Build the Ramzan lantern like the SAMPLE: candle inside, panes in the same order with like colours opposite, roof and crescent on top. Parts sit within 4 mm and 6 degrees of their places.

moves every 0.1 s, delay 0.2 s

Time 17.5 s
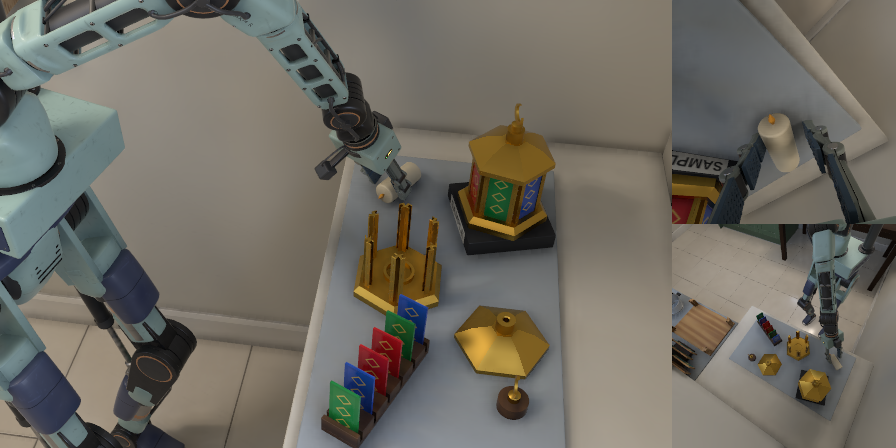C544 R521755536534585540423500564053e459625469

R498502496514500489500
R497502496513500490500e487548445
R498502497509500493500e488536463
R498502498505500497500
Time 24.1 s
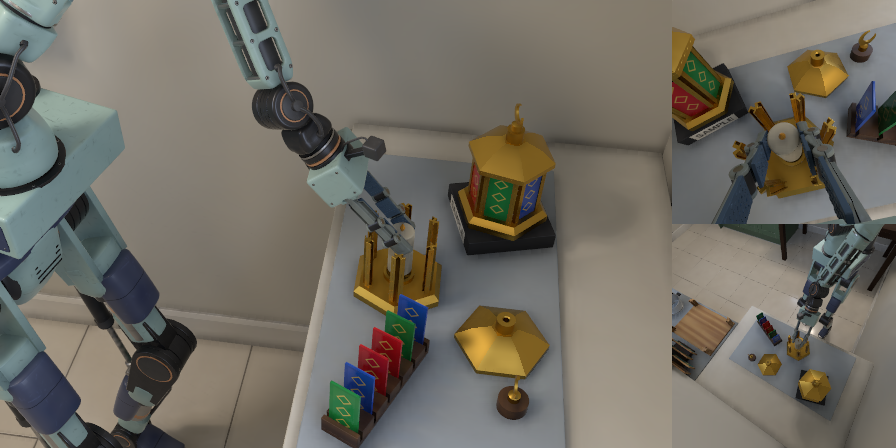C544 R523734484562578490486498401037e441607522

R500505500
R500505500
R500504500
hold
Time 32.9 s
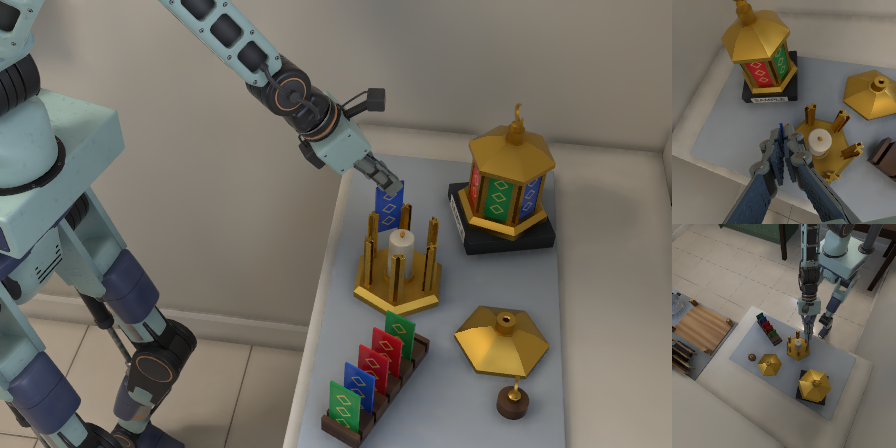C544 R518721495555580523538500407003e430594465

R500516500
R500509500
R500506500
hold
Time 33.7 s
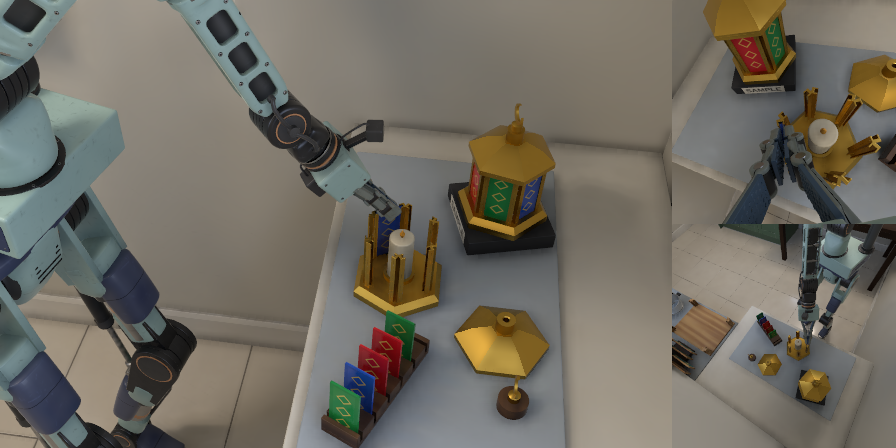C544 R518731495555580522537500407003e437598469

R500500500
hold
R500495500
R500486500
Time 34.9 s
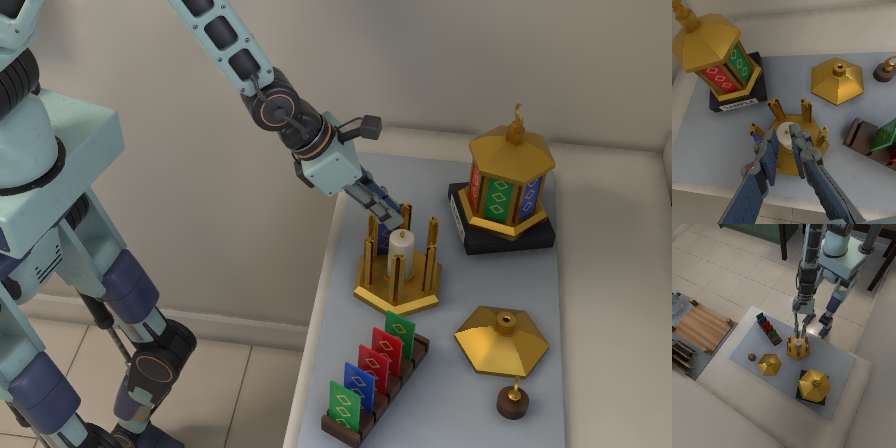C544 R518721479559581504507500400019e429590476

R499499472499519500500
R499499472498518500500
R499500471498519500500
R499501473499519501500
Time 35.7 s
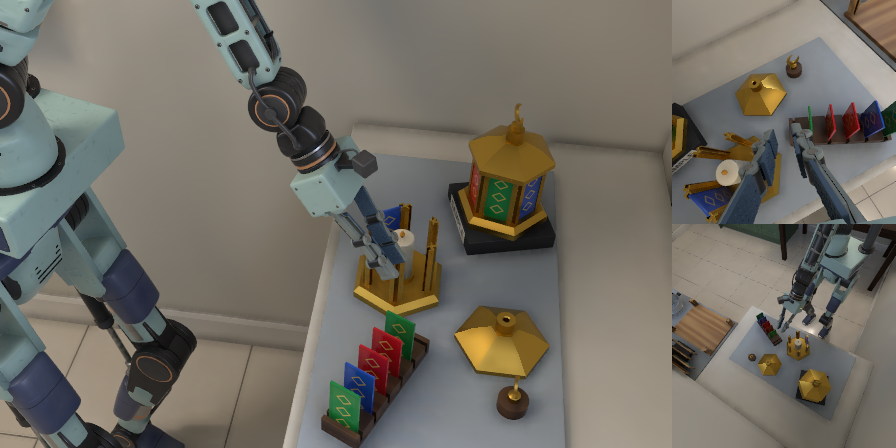C544 R517721454551581470453497412022e434594498

R502509481499507500500
R502510489
R502507496
R502504499500500500500
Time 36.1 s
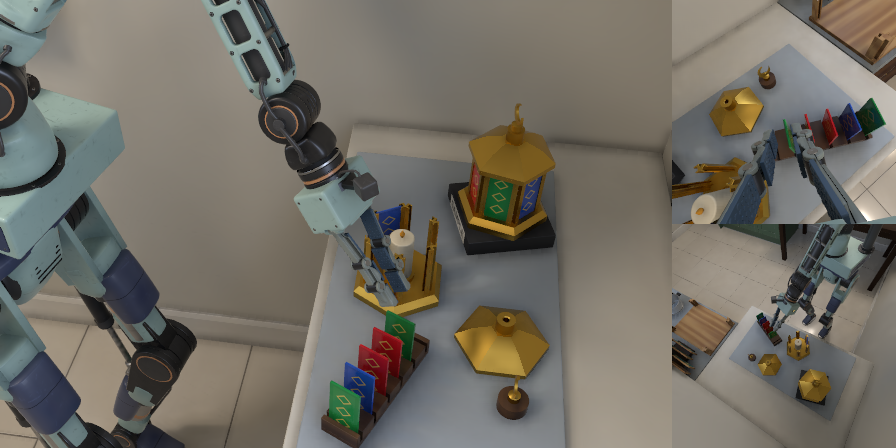C544 R518724447548580465445496416022e439598501

hold
hold
hold
R501507498501500499500
R502514495503500499500
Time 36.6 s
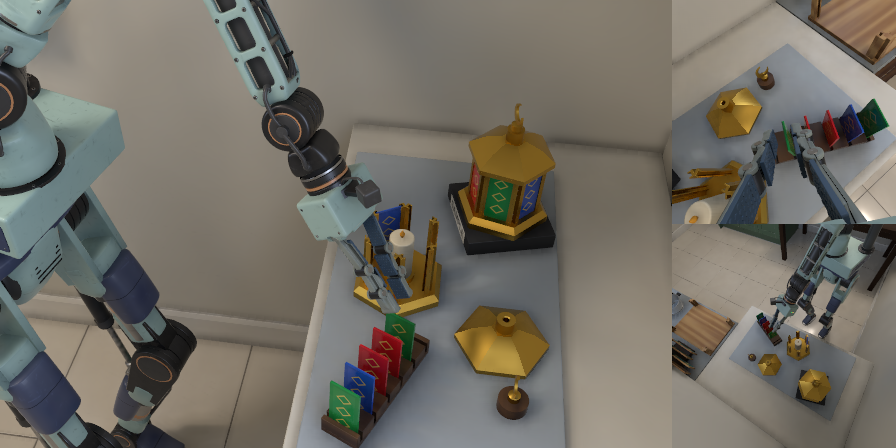C544 R518725447548581465445496416022e440599500

R503517493
R504516494501500499500
R504512497
R503507498
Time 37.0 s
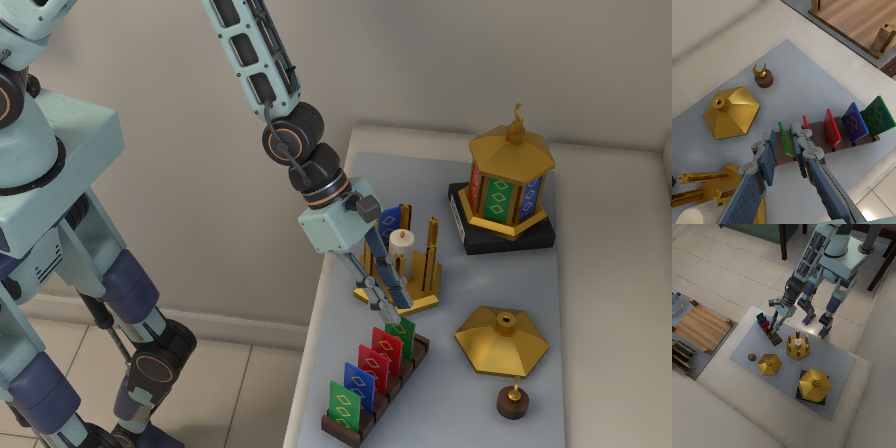C544 R519732445549581467445499416022e444602494

R501503499
R500502500
hold
hold
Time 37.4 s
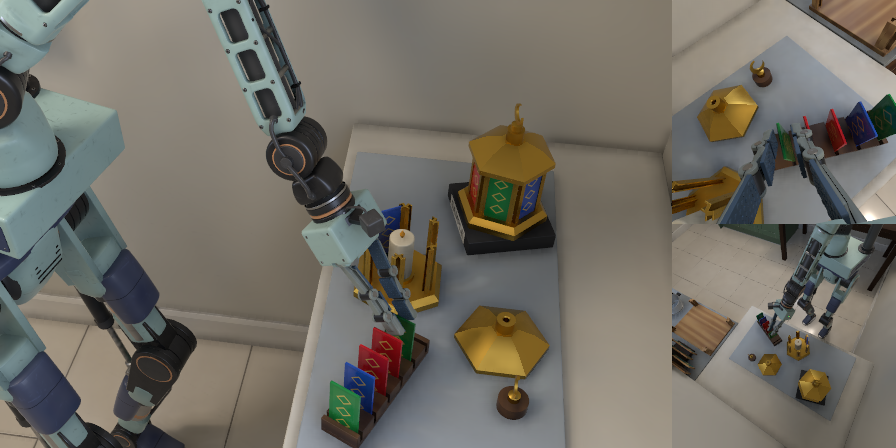C544 R520734444549581467445499416022e446604493

R500500500500500500478
hold
hold
hold
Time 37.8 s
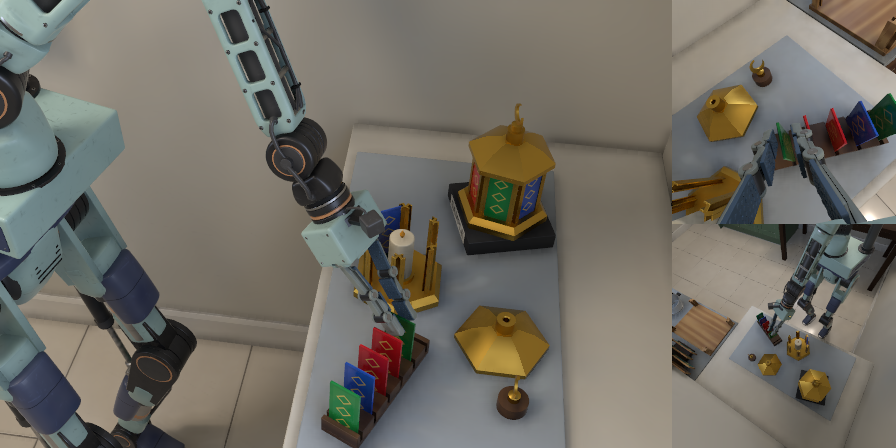C544 R520734444549581467445499416016e446604493

hold
hold
hold
hold
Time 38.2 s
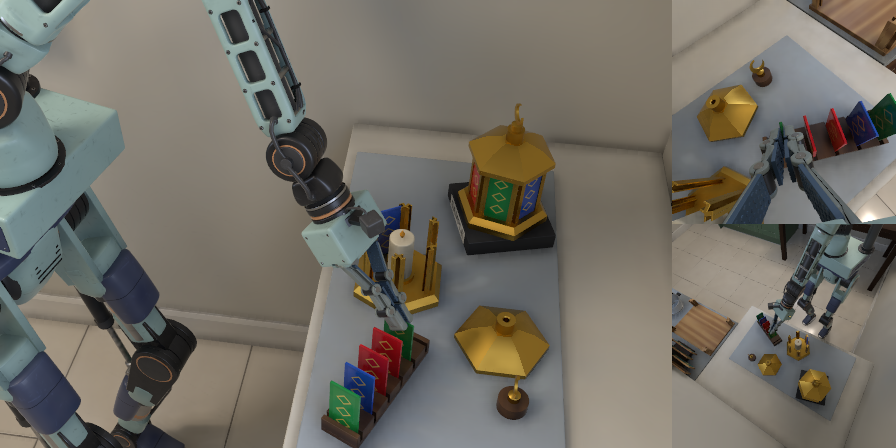C544 R520734444549581467445499416003e446604493

R500491500
R500481500
R500472502
R499466505
R498462516500501500500
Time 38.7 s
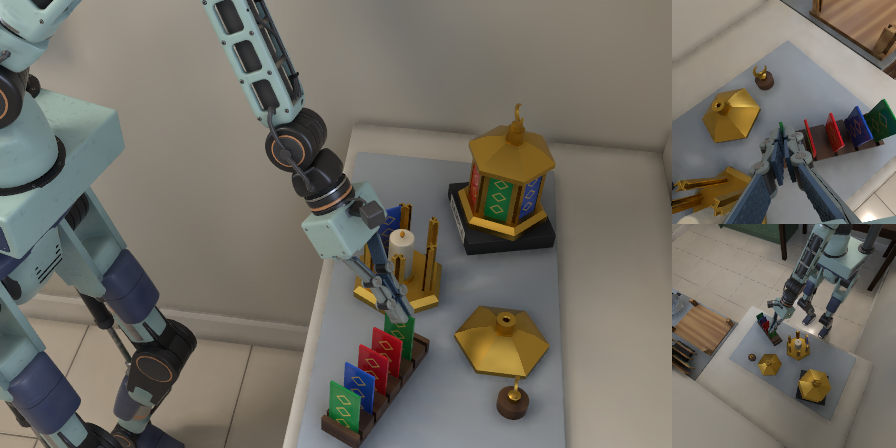C544 R520727444549581467445500416003e441599494

R496462526500503500500
R495465535500504500500
R494469540500504500500
R494472541499504500500
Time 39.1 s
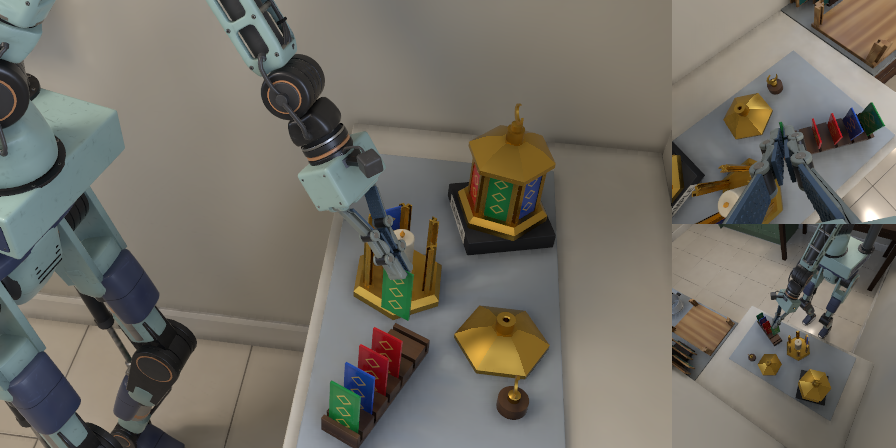C544 R518710455549581467443500418003e429592507

R494474540499504500500
R496483533e480500527
R497494524500501500500e488501516
R499503512
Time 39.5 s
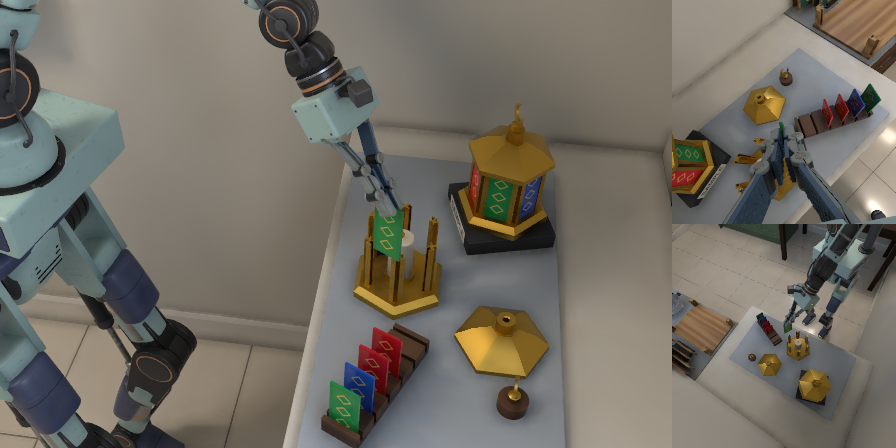C544 R516700472547580464439500421003e418591523

R500506504
R500505501
R500503500
hold
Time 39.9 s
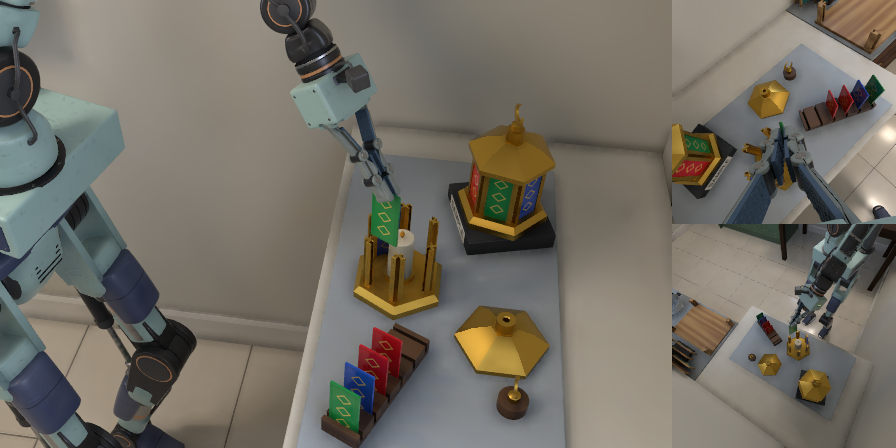C544 R515701475547581464439500421003e417592526

hold
hold
R500502500
R500505499
R499507499
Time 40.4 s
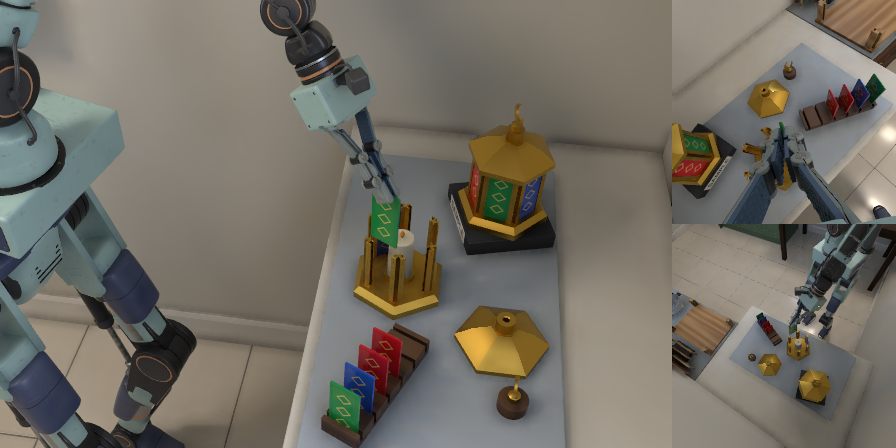C544 R515702475547581464439500421003e418592526

R499506500
R500505500
R500506499
R500506500
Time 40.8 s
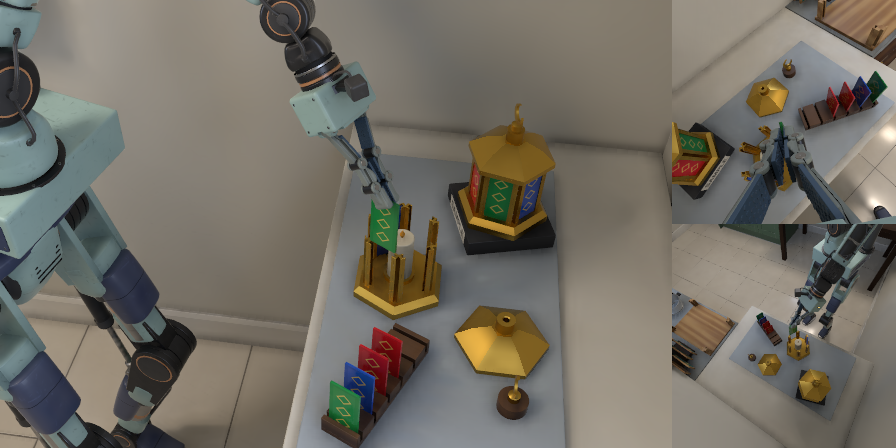C544 R515705475547581464439500421003e419593526

R500507500
R500514500
R500521500
R500528500
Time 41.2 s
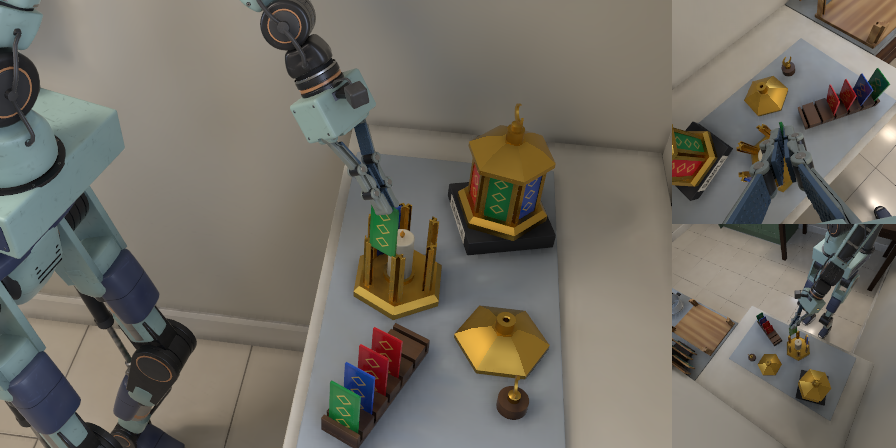C544 R515709475547581464439500421003e422595527

R500532500
R500532500
R500529500
R500523500
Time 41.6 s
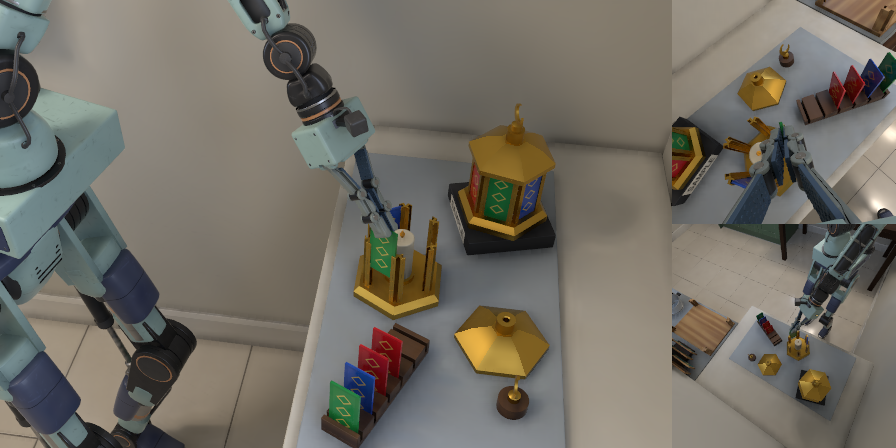C544 R515722475547580464439500421003e430601528

R500516500500500501500
R500509500
R500505500
hold
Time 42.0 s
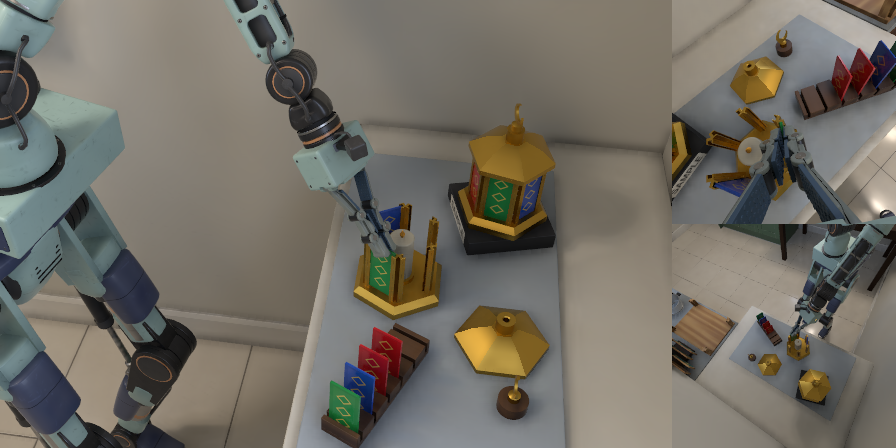C544 R515730475546581464439499421003e435606529

hold
hold
R500500500500500500510
hold
hold
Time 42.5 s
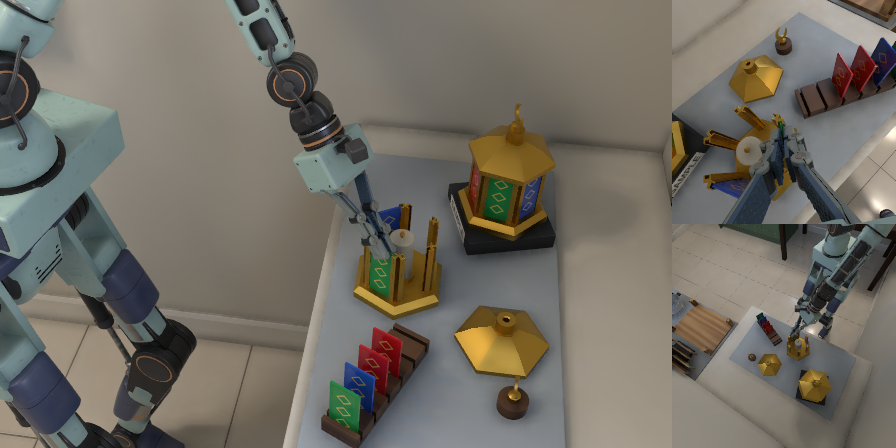C544 R515730475546581464439499421010e435606529

hold
R500495500
R500486500
R499480494
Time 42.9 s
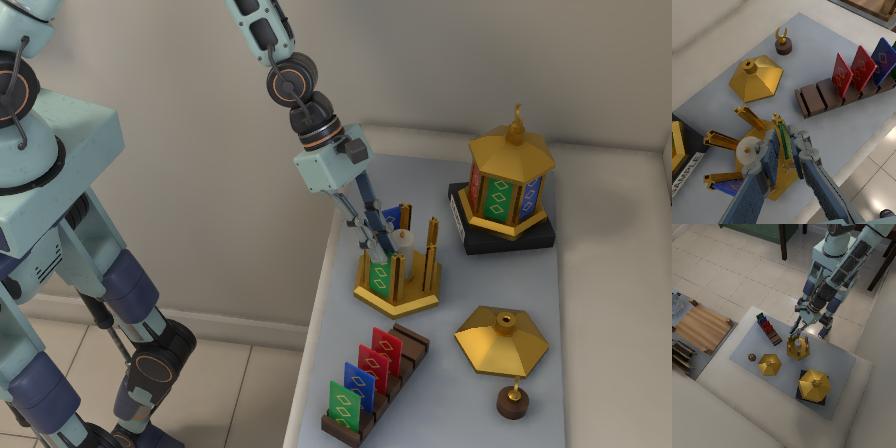C544 R515730475546581464439499421016e435606529

R498477484500499500500
R497481470499498500503
R496491457499497501500
R495498449499496501505
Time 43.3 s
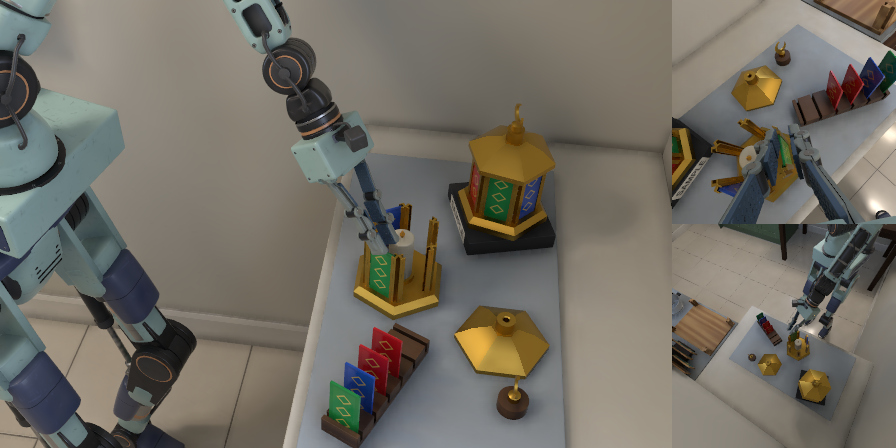C544 R514720465547581464441499420018e431599522

R494500447499496501500
R495502454499496501500
R499507464
R501510477500499500500
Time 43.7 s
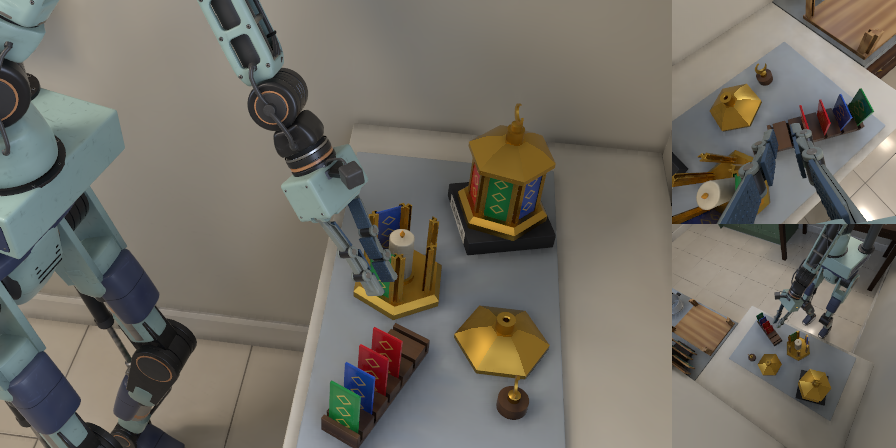C544 R512721444548581465445496416021e435594500

R502509489
R502506496
R501504499
hold
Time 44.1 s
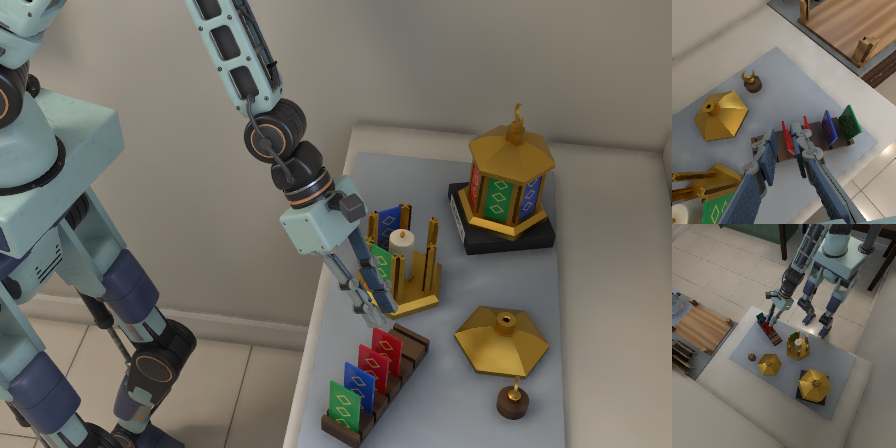C544 R513724439548581466446496416021e438596493

hold
hold
R502507498501500499500
R503514496502500498500
R504518494
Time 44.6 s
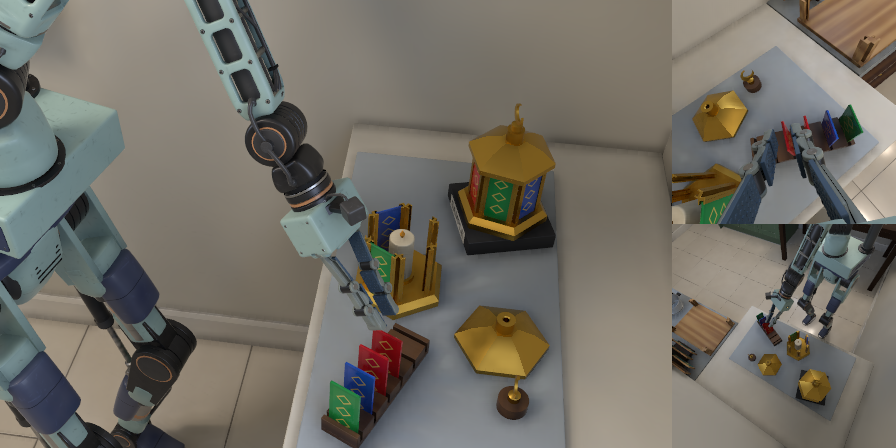C544 R513725439548581466446497416021e439597492

R505517495501500499500
R503513497
R502507498
R501503499
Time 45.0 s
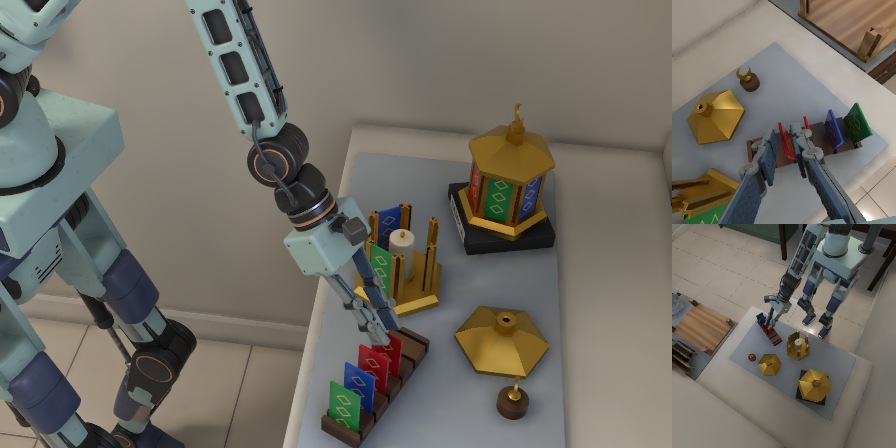C544 R515733437549581467446499416021e444602488

R501502500
hold
hold
R500500500500500500479
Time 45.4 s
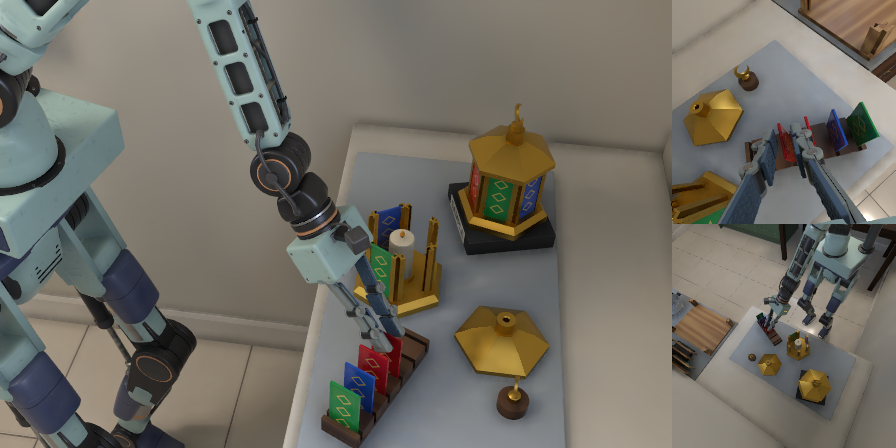C544 R516734437549581467446499416021e445602487

hold
hold
hold
hold
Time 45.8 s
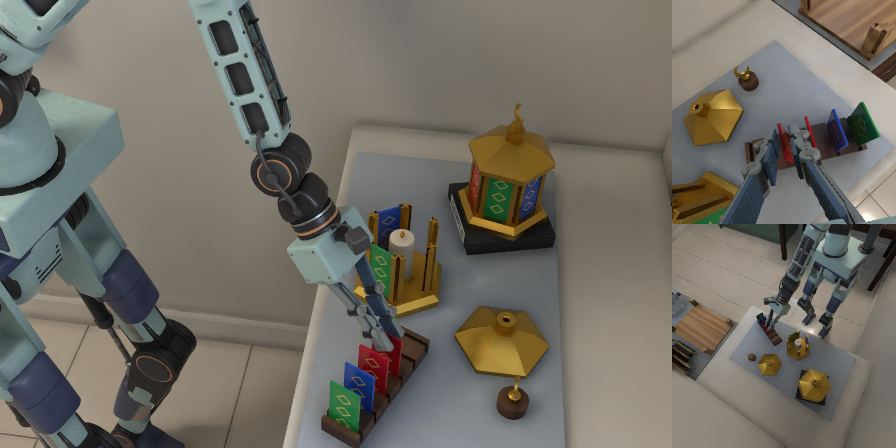C544 R516734437549581467446499416005e445603487

hold
hold
hold
R500491500
R500481500
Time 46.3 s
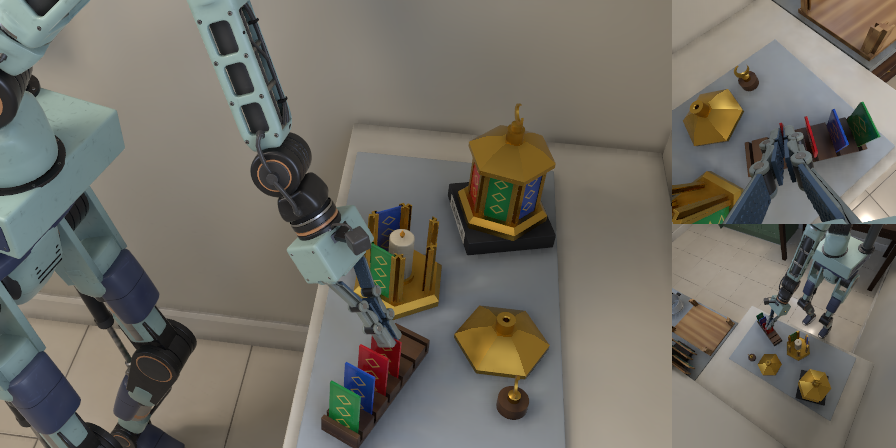C544 R516734437549581467446499416003e445603487

R500471500500501500500
R501466501500503500500
R503463505500509500500
R504464509500515500500
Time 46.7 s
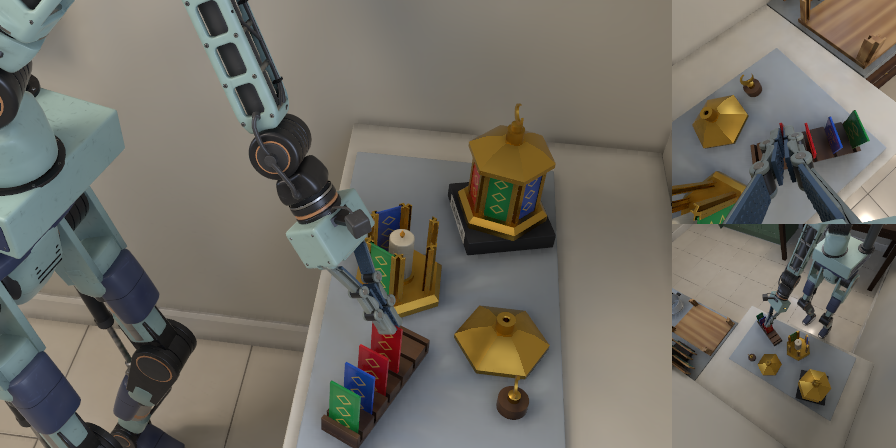C544 R516721437548581466442500418003e438596489

R507470514500517500500
R509475516499518500500
R510479519499518500500
R512481523499518500500e502521546
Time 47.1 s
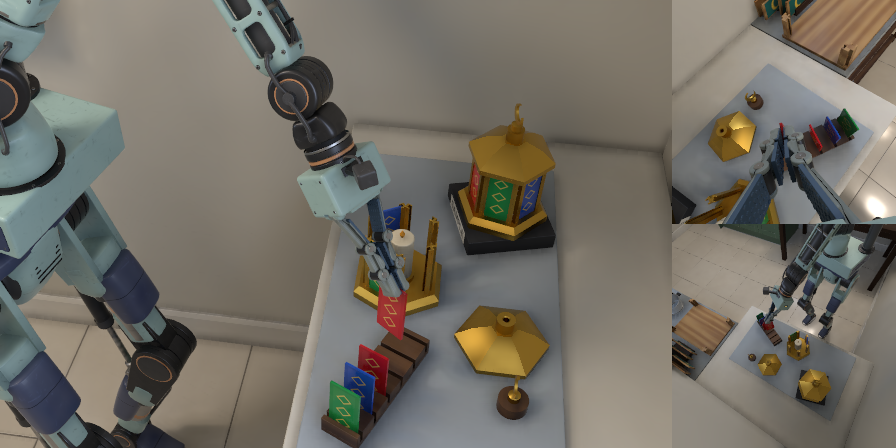C544 R518709442539581457426500433003e434596510

R512486524499518500500e505524539
R512489525499518500500
R512492526499518500500
R512494527500518500500
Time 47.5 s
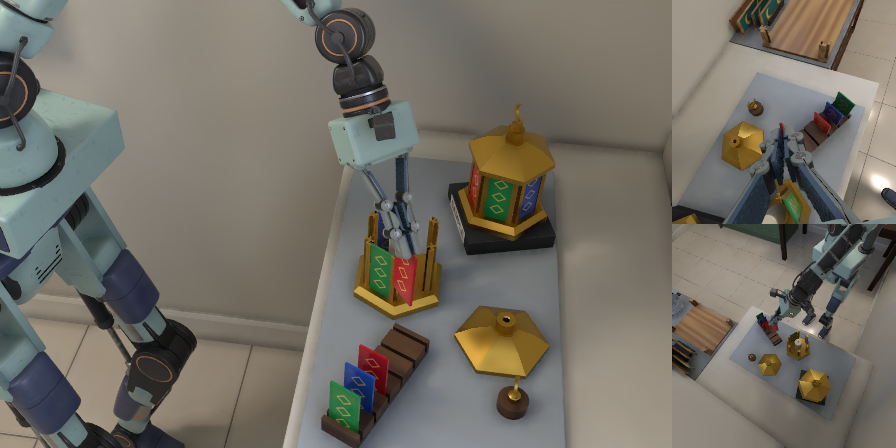C544 R523702453526581447410500455003e436606528

R513495527500518500500
R513496527500517500500
R512497526500517500500
R512497526500518499500
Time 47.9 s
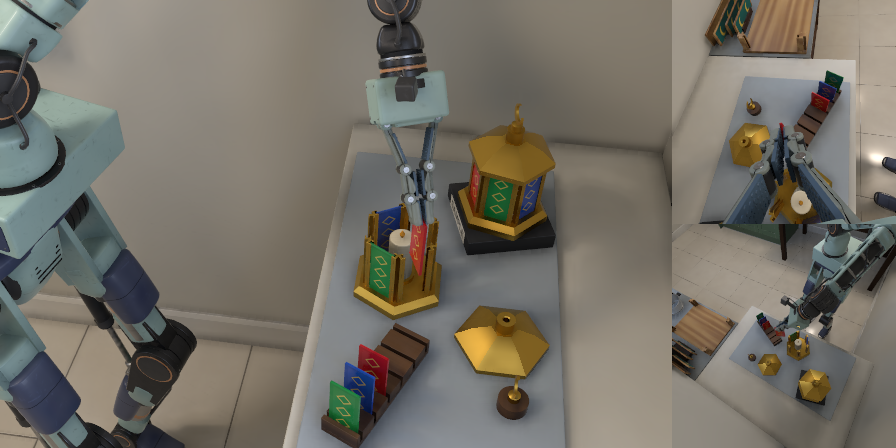C544 R529699465511580441402500481003e442619535

R513496529500517500500
R513497529500515500500
R512502527501512500500
R509507521501507500500
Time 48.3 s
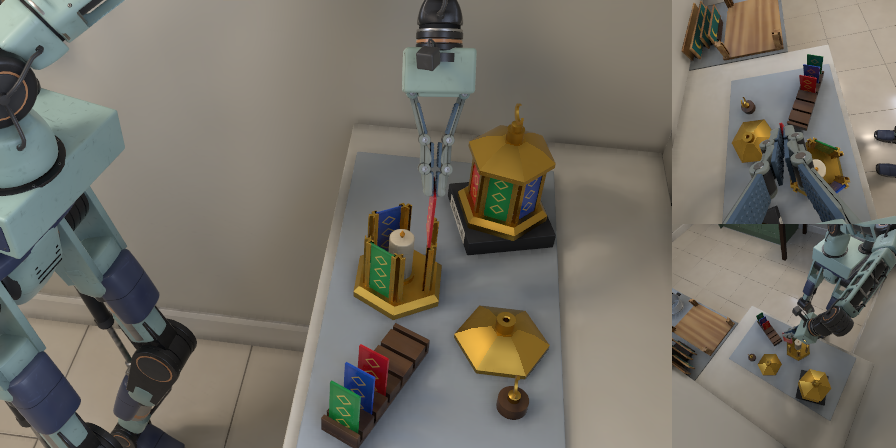C544 R534698478496580440400500507003e451631533

R505509511
R502508504
R500505500
R500503500
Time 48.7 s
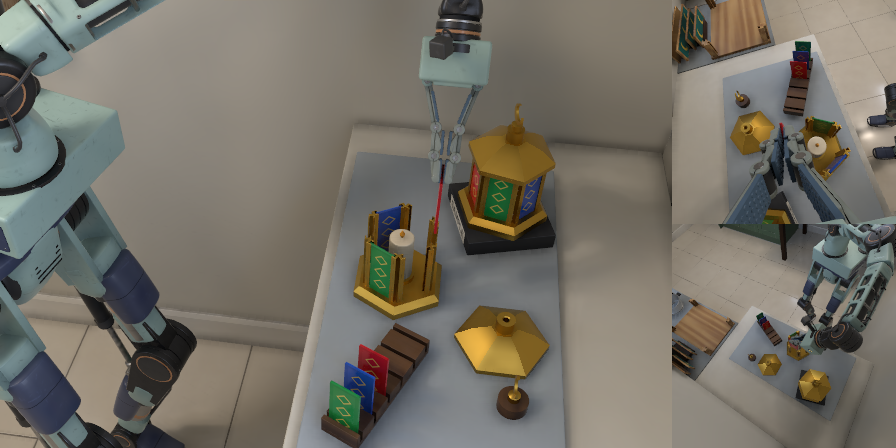C544 R536701484492580441401500513003e455637531

hold
hold
hold
R500502499
R500504498
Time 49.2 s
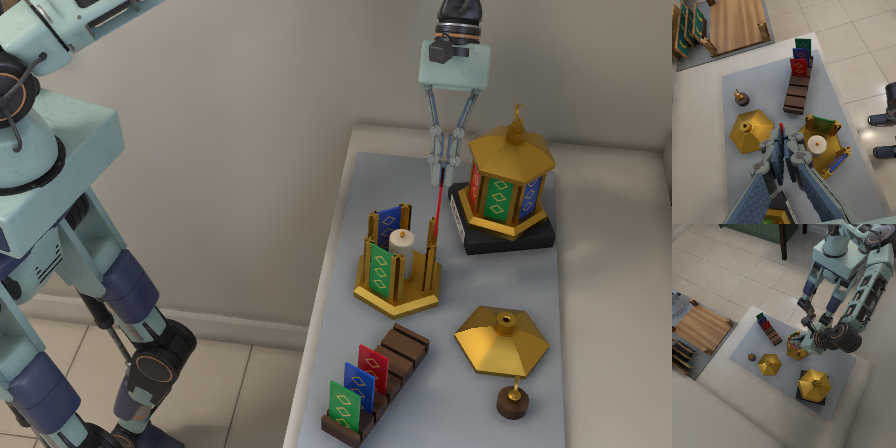C544 R536702484492581441401500513003e455637531

R499505498
R499506499
R500506500
R500506500
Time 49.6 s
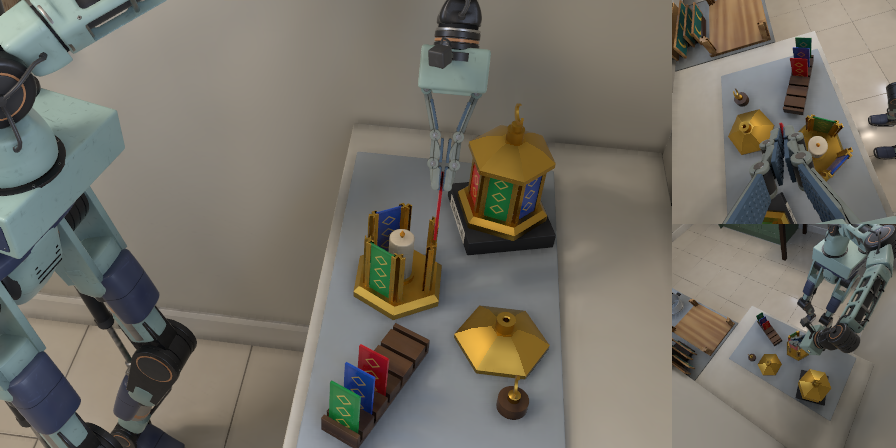C544 R536704483492581441401500513003e455638532

R500506500
R500508500
R500513500
R500520500
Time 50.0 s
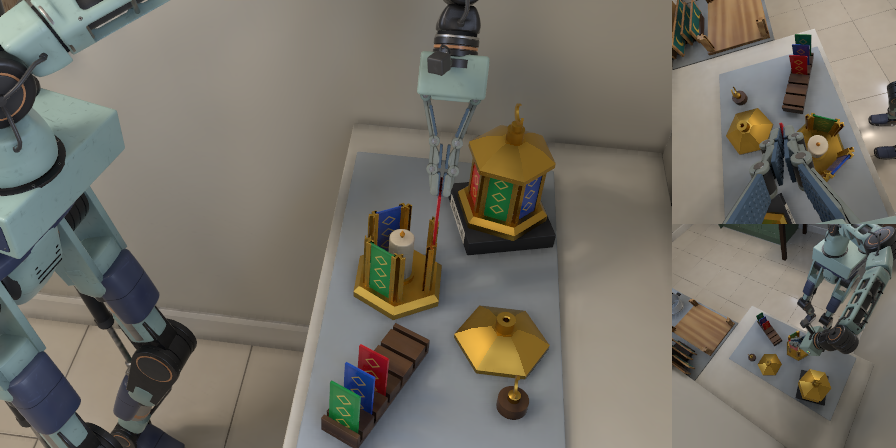C544 R536707483492581441401500513003e455639532

R500528500
R500532500500500499500
R500533500
R500530500
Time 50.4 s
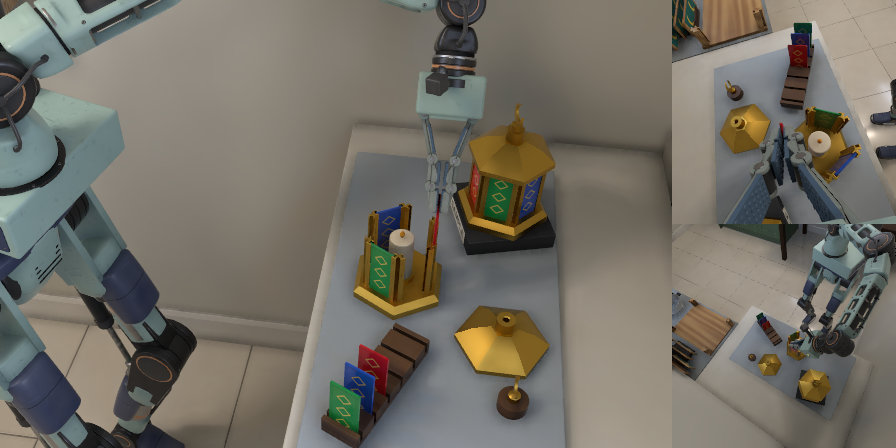C544 R536720483493581441401501513003e456644533

R500523500
R500516500
R500509500
R500505500
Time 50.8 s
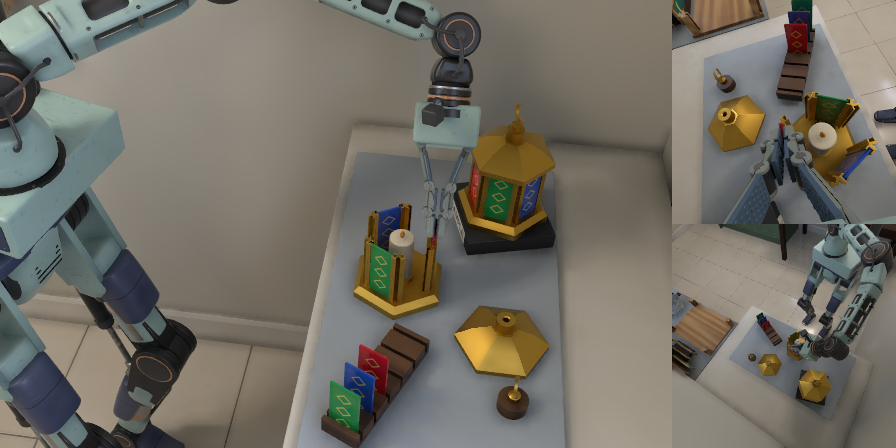C544 R536730483493581441401501513003e457649533

hold
hold
hold
R500500500500501500510
hold
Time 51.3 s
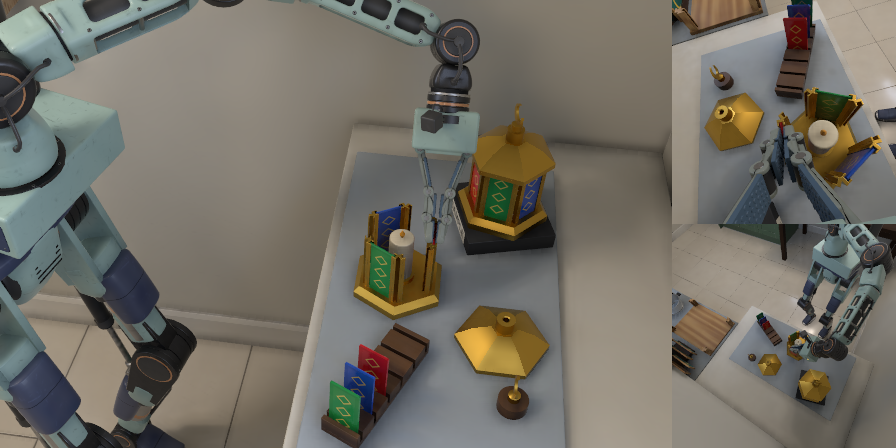C544 R536730483493581441401501513003e457650533

hold
hold
R500495500
R500487500e498495502
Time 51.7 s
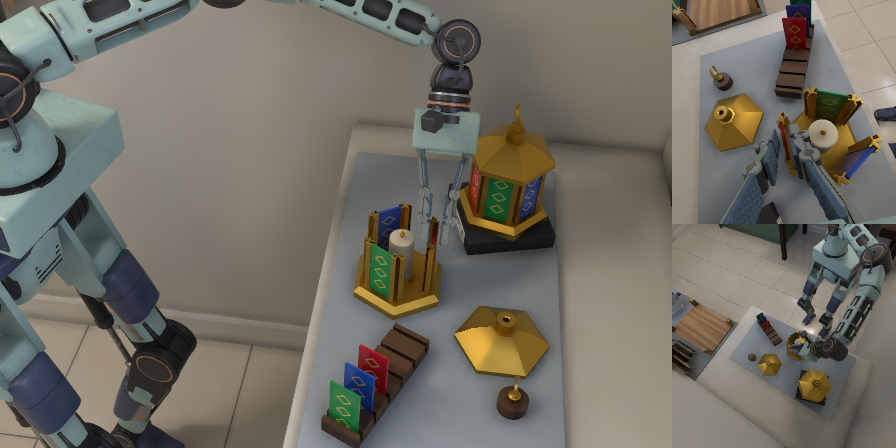C544 R536730483492581441401501514016e458650533

R499478497500498500500e496489504
R496472494500497500500
R492473487500493500500
R488481479500487501500
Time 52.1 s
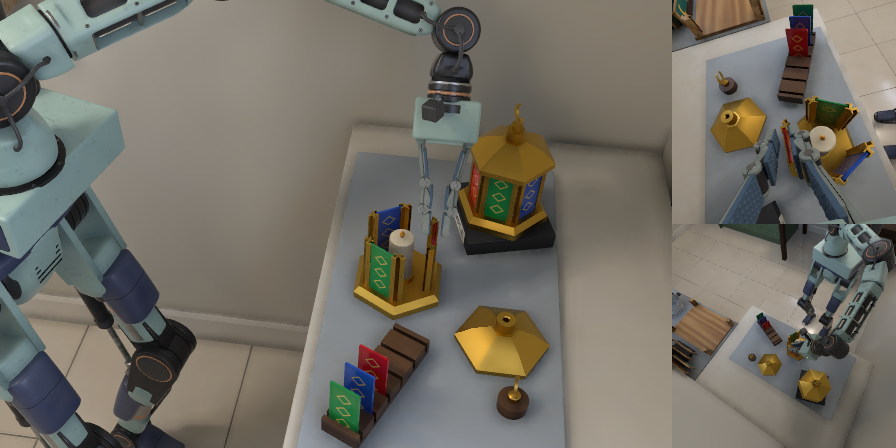C544 R535720481495581441401501510016e455645535

R485491474500484501500
R484497474499483501500
R485500475499482501503
R485502477499482501500
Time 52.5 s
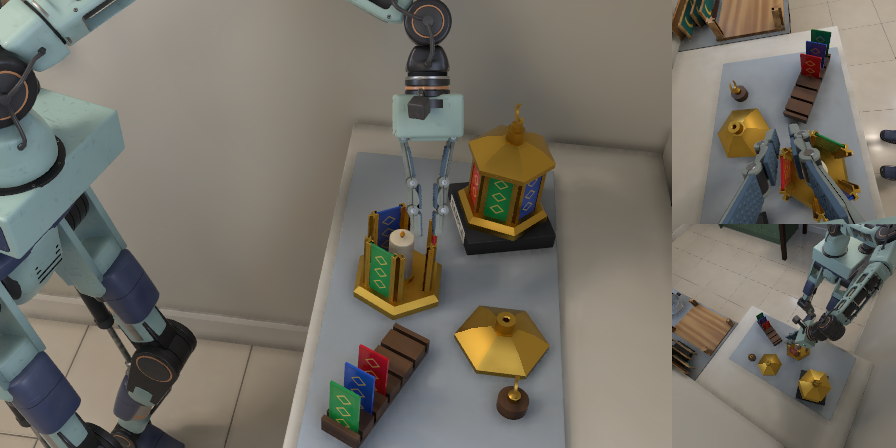C544 R530717471506581441401500489016e447631539

R485502476499483501500
R486502476500483501500
R486502475500483501500
R485502476500483500500
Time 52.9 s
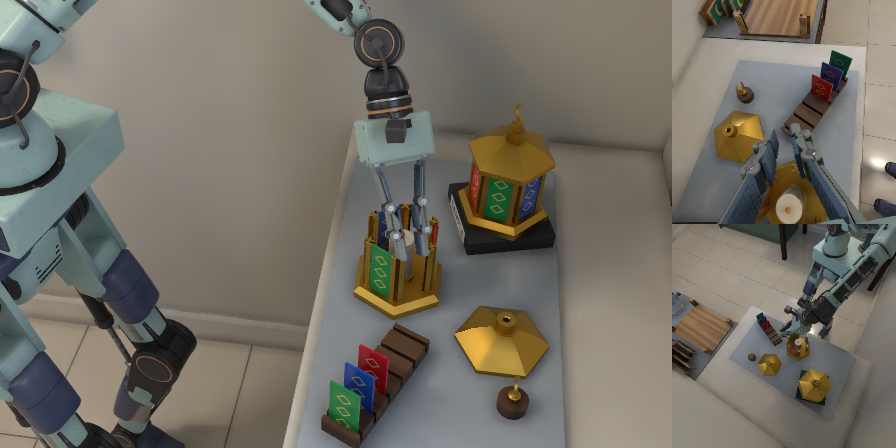C544 R523718459522581445408498460019e442618535

R485502476500483501500
R485502475500483501500
R486502476500483501503
R486502477500483501503
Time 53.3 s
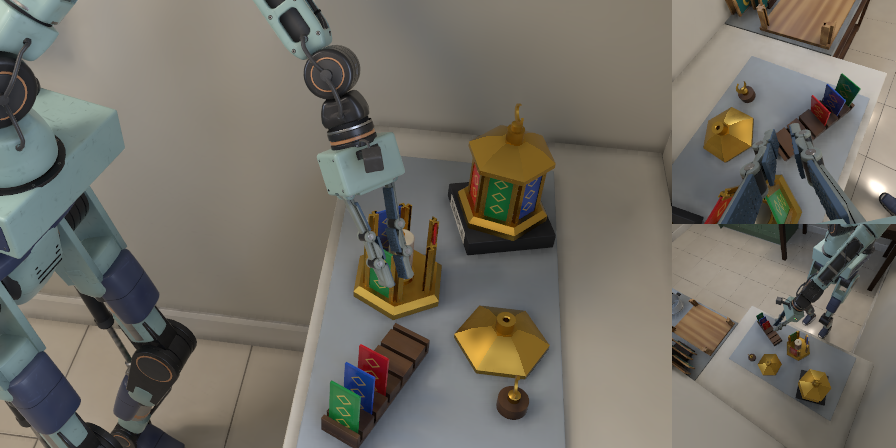C544 R517719450534581451420497440019e439605522

R485502475500483501500
R484503474500483501500
R486505476500486500500
R491508479501492500500
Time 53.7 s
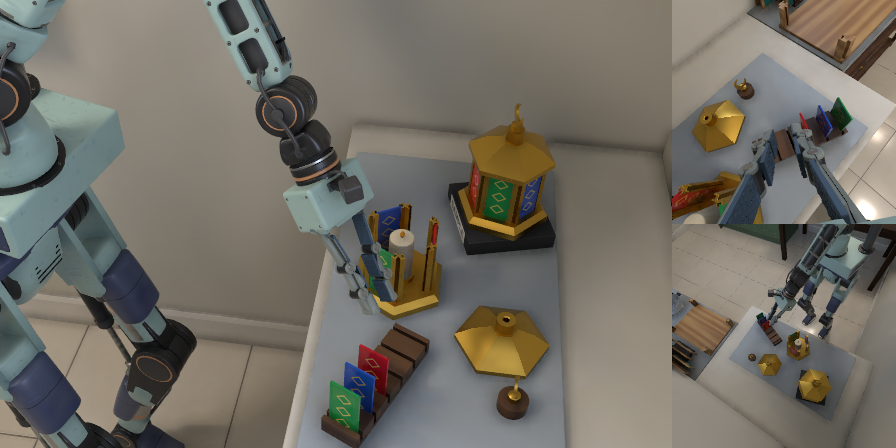C544 R510720438544581461438496421022e436595499

R495511485501496500500
R500510493
R501507498
R501503499
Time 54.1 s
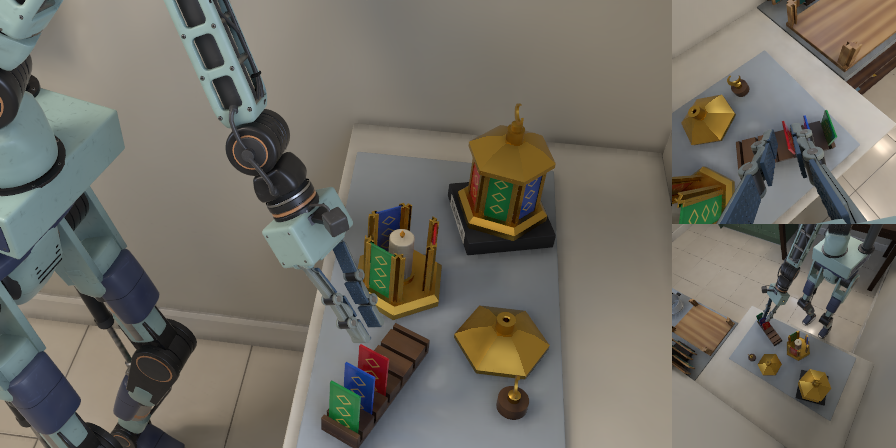C544 R508724432547581466445496416022e436594487

hold
R500501500
hold
hold
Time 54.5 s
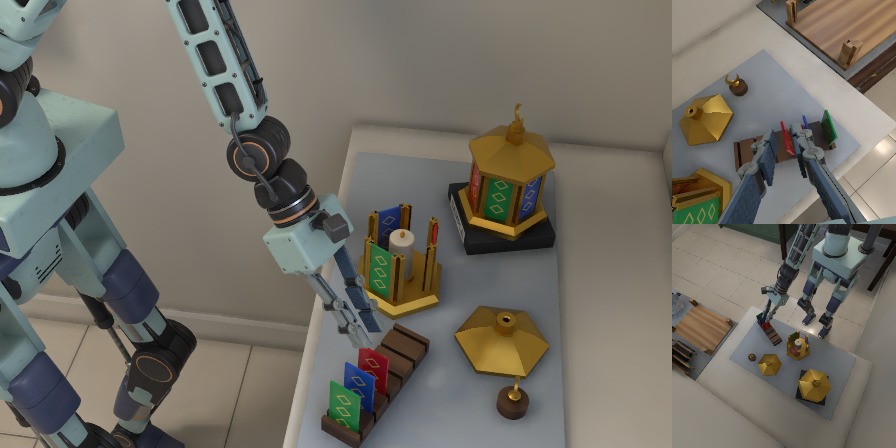C544 R508725431547581465445496417022e437595486

hold
R502506497501499499500
R504513495502499499500
R504518493502499499500
R504517495
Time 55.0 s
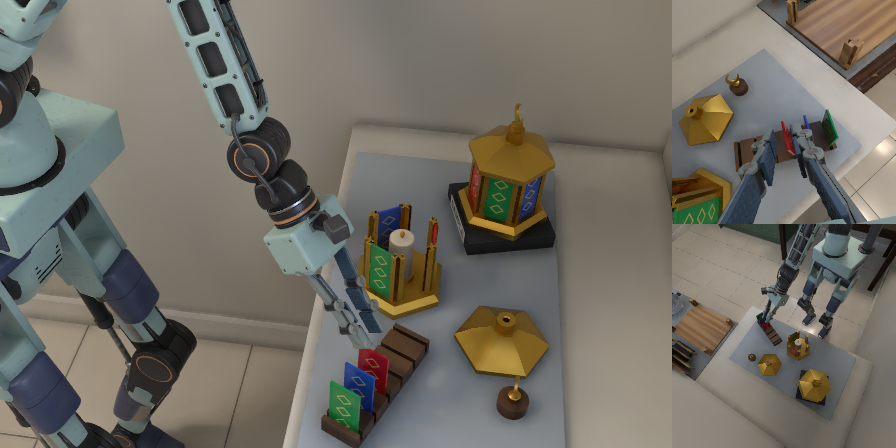C544 R508727431548581466446498416022e438597483

R503513497
R503508499
R501504499
R500502499
